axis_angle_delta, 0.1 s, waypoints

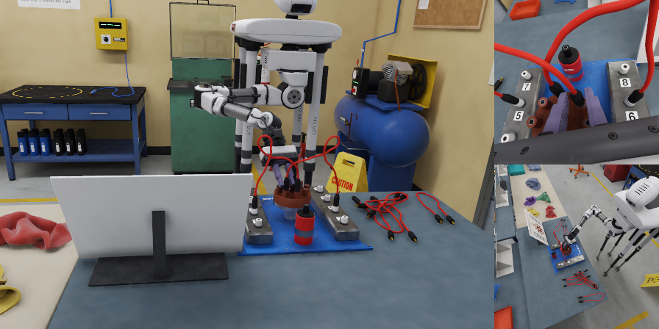R 764 -125 148, 73 14 -66, 19 -98 0, 26. Base. Camera 1870 -416 605, -93 14 -33, 14 99 4

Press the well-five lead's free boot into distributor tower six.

position: -0.7 -0.3 0.6; rotation: -0.92 -0.27 0.29 0.1; gripper: 2.6
base: 0.0 0.0 0.0
